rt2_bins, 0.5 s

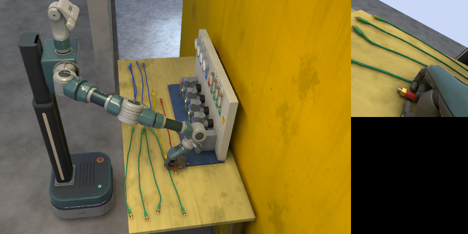R 544 -462 -3, 0 -23 -97, -100 0 0, 11, tips 18 28 106, 17 66 108, 6 43 74, -10 40 66, -21 39 60. Base. Camera 335 -1467 1295, 14 72 -68, 99 -15 5

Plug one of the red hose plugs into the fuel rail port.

0 127 128 127 128 129 128 245 128 131 129 128 125 129 128 128 128 128 128 128 128 128 127 128 128 128
